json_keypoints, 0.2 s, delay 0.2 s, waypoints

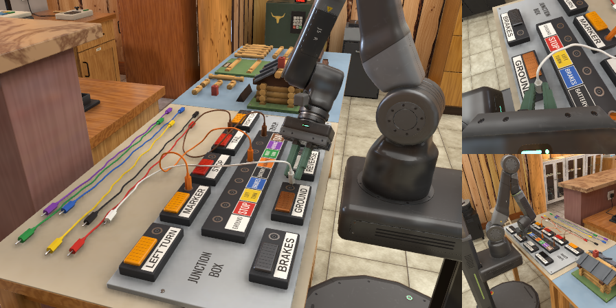R 283 67 67, 17 62 -77, 97 -25 0, 13. Base. Camera 181 868 532, 26 -85 -46, -95 -30 0
{"arm": {"points": [262.8, -7.4, 159.4, 266.5, 71.4, 67.4, 298.7, 62.9, 67.5]}, "base": [0.0, 0.0, 0.000]}

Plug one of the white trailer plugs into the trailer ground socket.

{"arm": {"points": [263.9, -3.4, 161.9, 273.8, 73.0, 69.4, 293.3, 67.9, 69.4]}, "base": [-0.5, -0.1, 0.000]}
